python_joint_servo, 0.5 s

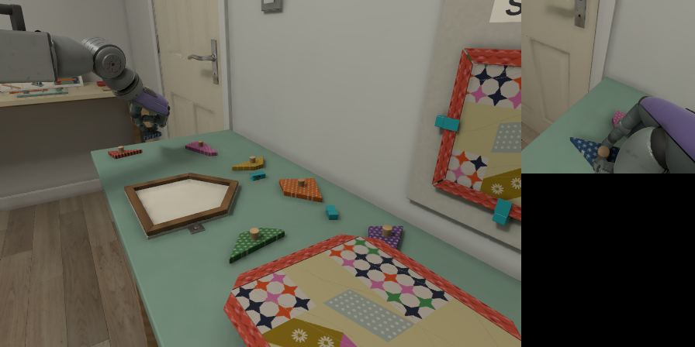R joints -34 86 110 16 -46 16, 601 463 79, -18 40 -90, 94 35 -3, 0, tips 16 37 121, 16 65 122, 7 33 78, -8 30 70, -17 31 62. Torso joints 596. Base. Camera 619 -396 299, 29 87 -40, 95 -32 0
arm.servo_j([-0.596, 1.505, 0.110, 0.285, -0.806, 0.273])
arm.gripper.move(0.000)
arm.move_thumb(0.016, 0.037, 0.121)
arm.move_index(0.016, 0.065, 0.122)
arm.move_middle(0.007, 0.033, 0.078)
arm.move_ring(-0.008, 0.030, 0.070)
arm.move_little(-0.017, 0.031, 0.062)
torso.move(0.596)
base.move(0.000, 0.000, 0.000)

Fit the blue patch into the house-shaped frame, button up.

arm.servo_j([-0.585, 1.510, 0.054, -0.070, -0.773, 0.795])
arm.move_thumb(0.017, 0.040, 0.120)
arm.move_index(0.016, 0.062, 0.122)
arm.move_middle(0.007, 0.033, 0.077)
arm.move_ring(-0.009, 0.030, 0.069)
arm.move_little(-0.017, 0.031, 0.063)
